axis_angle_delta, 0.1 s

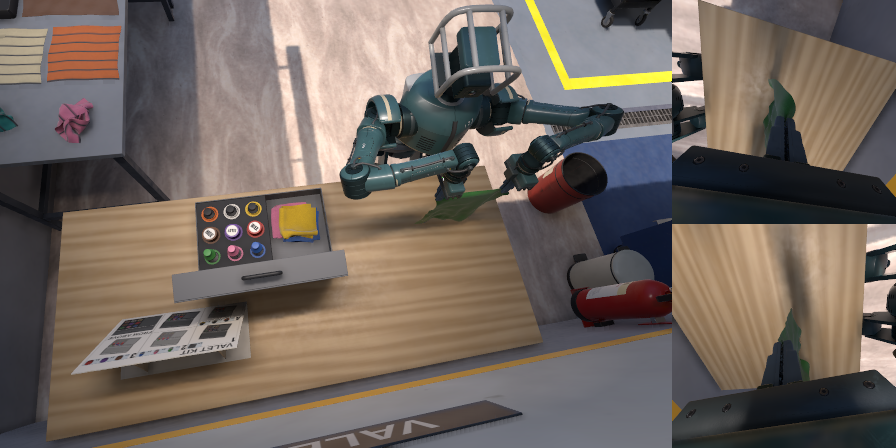R 335 -81 299, 14 1 -99, -99 3 -14, 2. L 343 154 298, 14 -2 -99, 99 -3 14, 2. Base. Camera 678 -597 1287, -29 16 -94, 20 98 10

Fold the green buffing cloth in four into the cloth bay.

right position: 0.1 -0.2 -0.2; rotation: -0.94 0.04 -0.33 1.0; gripper: 0.3
left position: 0.1 0.3 -0.1; rotation: 0.92 0.09 0.38 0.6; gripper: 0.3
base: 0.0 0.0 0.0
